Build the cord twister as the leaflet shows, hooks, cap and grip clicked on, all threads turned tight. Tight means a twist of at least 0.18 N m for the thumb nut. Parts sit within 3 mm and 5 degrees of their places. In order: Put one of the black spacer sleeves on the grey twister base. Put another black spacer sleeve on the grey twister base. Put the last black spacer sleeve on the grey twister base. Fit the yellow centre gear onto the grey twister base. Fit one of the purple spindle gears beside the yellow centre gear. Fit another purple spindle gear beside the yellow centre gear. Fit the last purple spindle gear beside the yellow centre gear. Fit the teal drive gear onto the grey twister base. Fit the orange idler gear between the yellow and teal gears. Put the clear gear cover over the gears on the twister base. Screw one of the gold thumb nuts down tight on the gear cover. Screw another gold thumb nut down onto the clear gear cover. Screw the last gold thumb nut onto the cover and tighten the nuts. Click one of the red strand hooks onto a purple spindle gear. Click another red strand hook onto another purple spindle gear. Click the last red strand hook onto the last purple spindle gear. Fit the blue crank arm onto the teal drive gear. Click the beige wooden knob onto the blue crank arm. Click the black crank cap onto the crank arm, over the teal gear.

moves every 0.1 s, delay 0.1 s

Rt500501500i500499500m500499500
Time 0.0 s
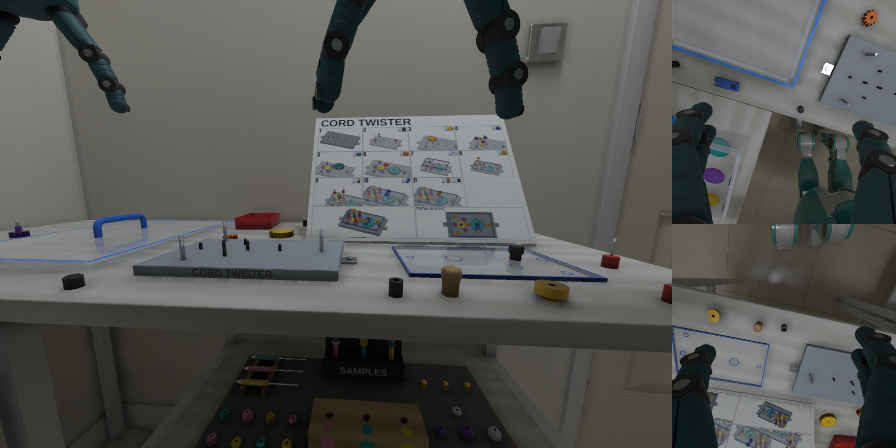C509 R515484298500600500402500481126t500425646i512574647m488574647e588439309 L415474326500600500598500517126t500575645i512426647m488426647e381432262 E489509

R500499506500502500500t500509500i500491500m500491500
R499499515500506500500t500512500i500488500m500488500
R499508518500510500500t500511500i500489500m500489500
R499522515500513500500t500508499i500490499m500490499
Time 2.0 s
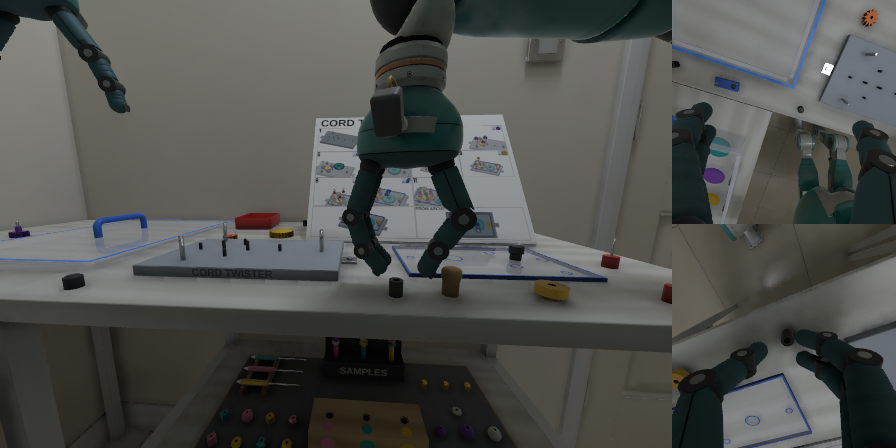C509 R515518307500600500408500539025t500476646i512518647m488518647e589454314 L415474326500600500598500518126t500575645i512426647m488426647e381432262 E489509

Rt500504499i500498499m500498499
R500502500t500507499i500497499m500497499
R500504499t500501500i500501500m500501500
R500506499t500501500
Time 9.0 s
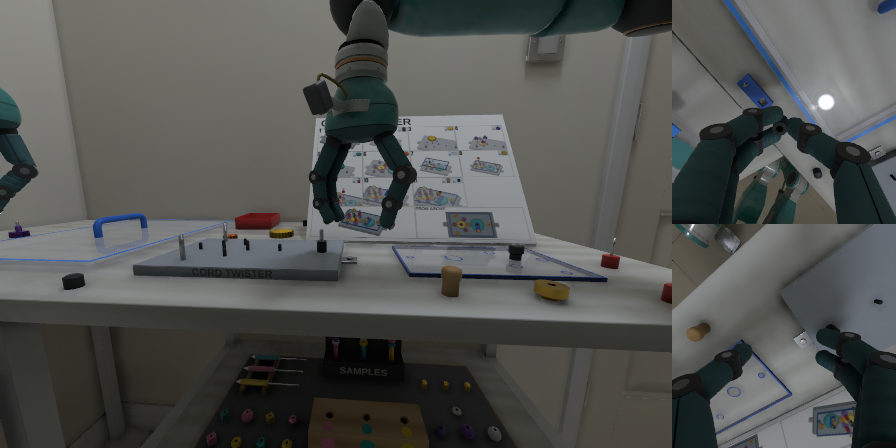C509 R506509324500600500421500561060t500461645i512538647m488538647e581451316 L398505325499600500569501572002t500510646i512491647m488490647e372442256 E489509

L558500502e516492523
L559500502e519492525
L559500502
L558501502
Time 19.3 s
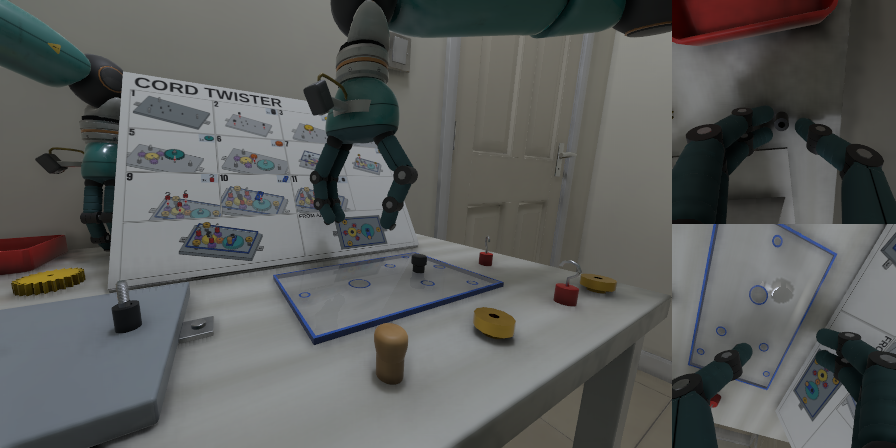C509 R506509324500600500420500560060t500461645i512538647m488538647e581451316 L413522348500600500471500596020t500519646i512482647m488482647e389447279 E489509

hold
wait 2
Lt500494500i500505500m500506500
hold
Lt500494500i500505500
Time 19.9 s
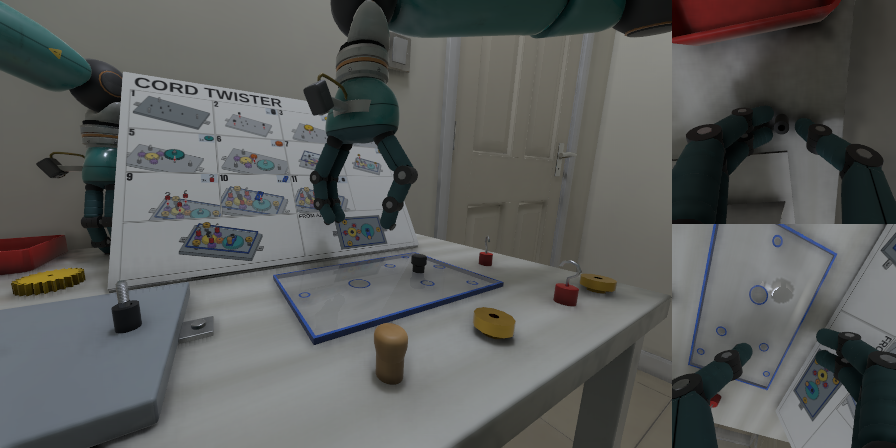C509 R506509324500600500420500560060t500461645i512538647m488538647e581451316 L413523348500600500471500596018t500518646i512483647m488483647e389447279 E489509

Lt500494500i500505500m500506500
Lt500494500i500505500m500506500
Lt500494500i500506500m500506500
Lt500500499i500500499m500506499
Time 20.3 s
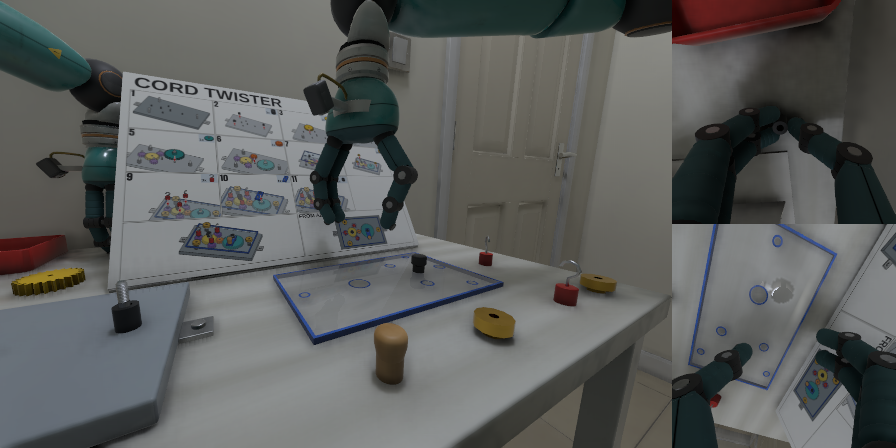C509 R506509324500600500420500560060t500461645i512538647m488538647e581451316 L413523348500600500471500596005t500511646i512488647m488489647e389447279 E489509

Lt500496497i500503498m500503498
Lt500494497i500504498m500504498
Lt500494498
L500497499i500503499m500503499
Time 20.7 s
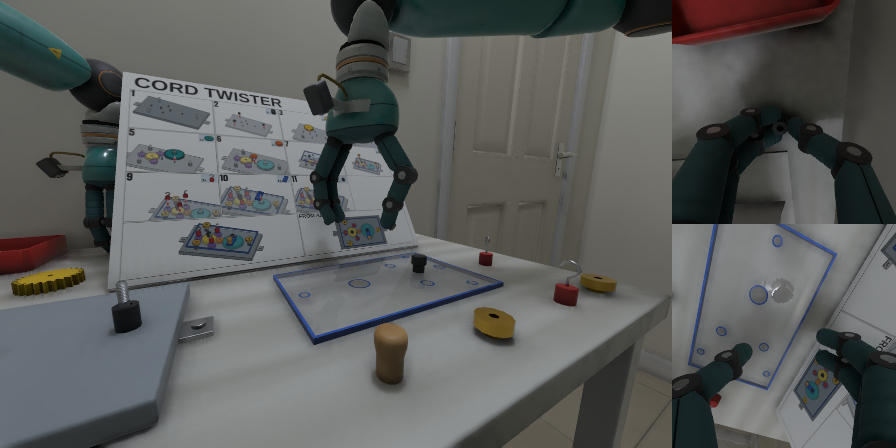C509 R506509324500600500420500560060t500461645i512538647m488538647e581451316 L413523348500600500471500596003t500511646i512489647m488491647e389447279 E489509

L500492499
L502483496
L503473491500501500500
L505464483500503500500
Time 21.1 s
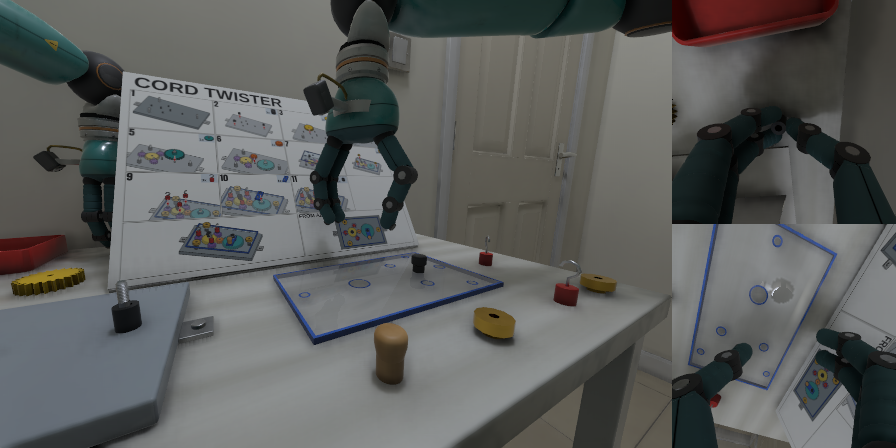C509 R506509324500600500420500560060t500461645i512538647m488538647e581451316 L414518347500600500472500596002t500509646i512490647m488491647e387444277 E489509

L507458476500504500500
L510459467500504500500
L512468458499504499500e486480470
L514480451499503499500e484486468
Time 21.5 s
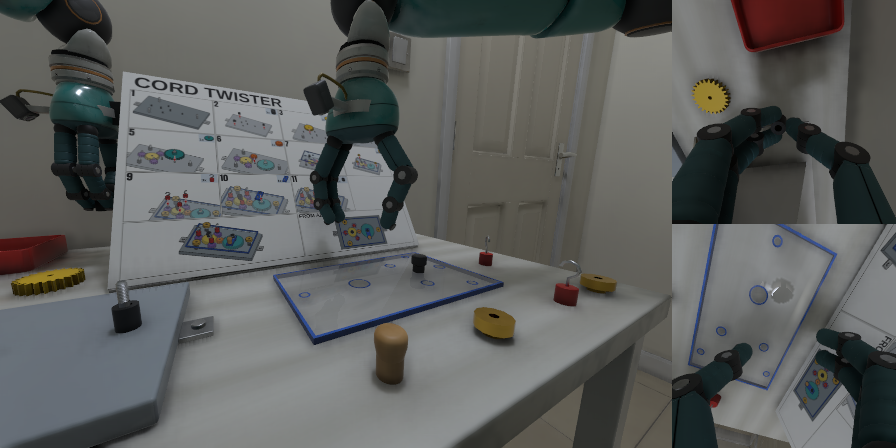C509 R506509324499600500420500560060t500461645i512538647m488538647e581451316 L416503337500600501476499597002t500509646i512490647m488491647e383438270 E489509

L516490447499503500500t500495498i500504499m500504498
L517496446499504500500
L521499446499504499500
L528500453499504499500
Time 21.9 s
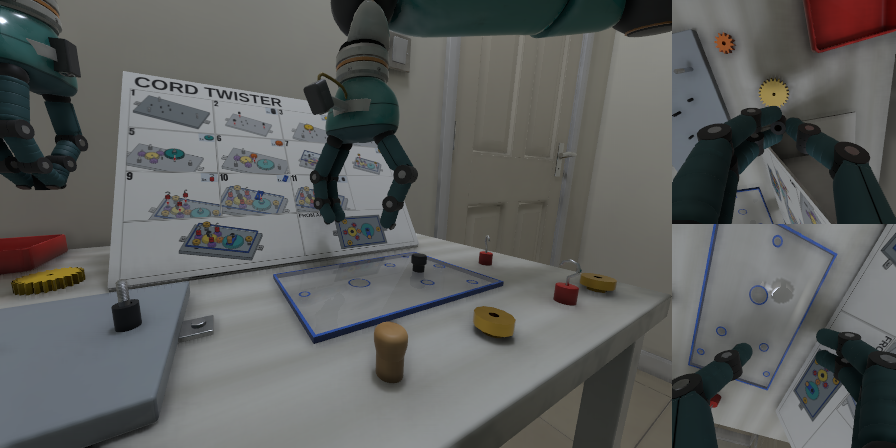C509 R506509324499600500420500560060t500461645i512538647m488538647e581451316 L423497312500600501482499598001t500509645i512490647m488492646e374434253 E489509

L538500464499504500500
L542502480499504500500
L540505496499504499500
L531508503499504499500t500496498m500502499
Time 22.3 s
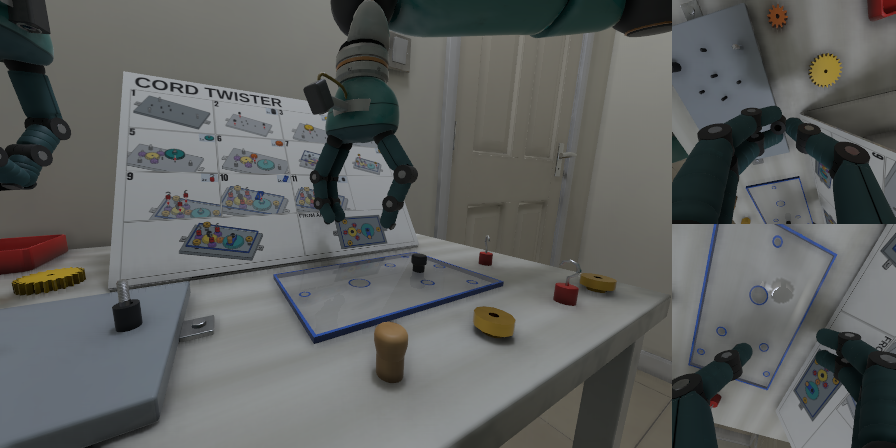C509 R506509324500600500420500560060t500461645i512538647m488538647e581451316 L436497300499600501487499599001t500509645i512490647m488492646e376432255 E489509

L521509504t500497499i500503499
L511507503500501500500m500501500
L505504501i500504498
Lt500496498
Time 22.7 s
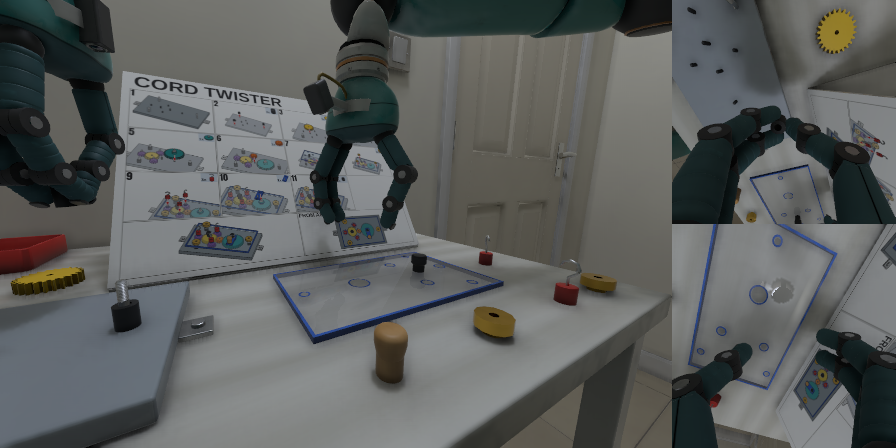C509 R506509324500600500420500560060t500461645i512538647m488538647e581451316 L446500300500600500491500600001t500509645i512489647m488493646e382431263 E489509

Li500505498
hold
B498501505
B494504518
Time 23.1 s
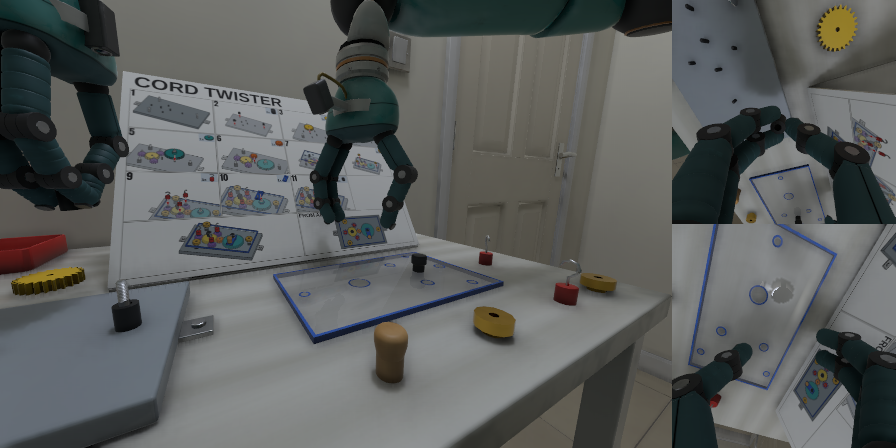C509 R506509324500600500420500560060t500461645i512538647m488538647e581451316 L447500300500600500491500600001t500509645i512489647m488493646e383431263 E489509

B489509536
B484513552
L498500499 B480515560
B480515560
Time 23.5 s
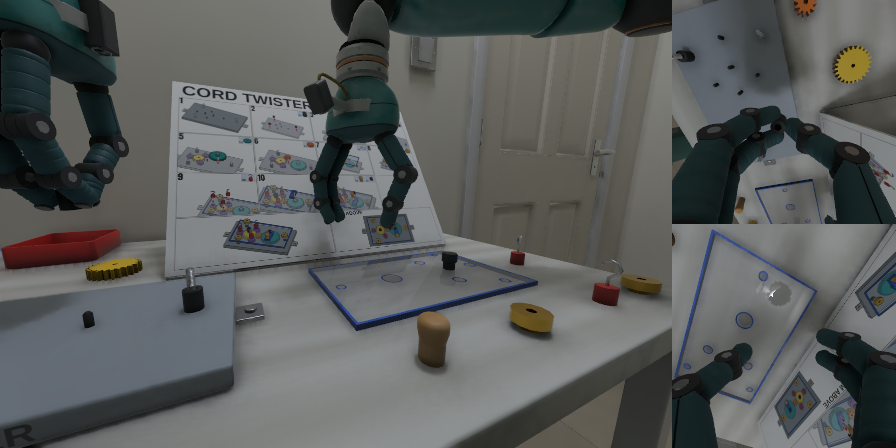C509 R506509324499600500420500560060t500461645i512538647m488538647e581451316 L447500300500600500491500600001t500509645i512489647m488493646e382431263 E489509

B483513553
B487509540
B493505522
hold
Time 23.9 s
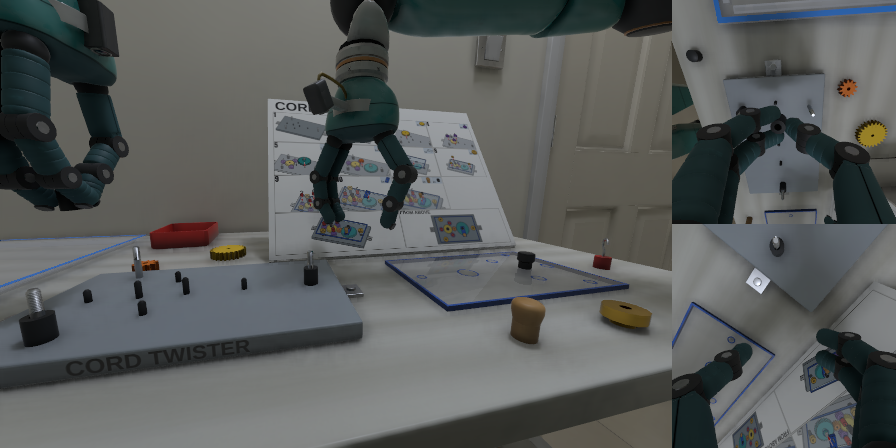C509 R506509324500600500420500560060t500461645i512538647m488538647e581451317 L446501301500600500491500600001t500509645i512489647m488493646e383431264 E489509

hold
hold
hold
hold
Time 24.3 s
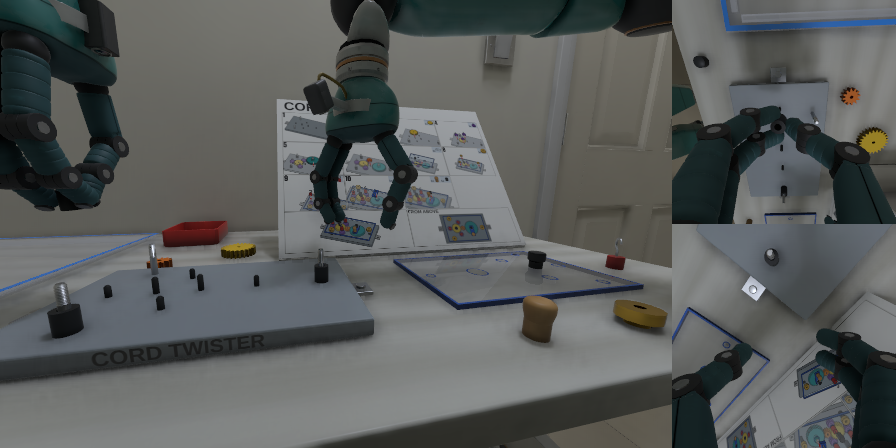C509 R506509324500600500420500560060t500461645i512538647m488538647e581451316 L446501301500600500491500600001t500509645i512488647m488493646e382431263 E489509

hold
hold
L503497509
L506496517
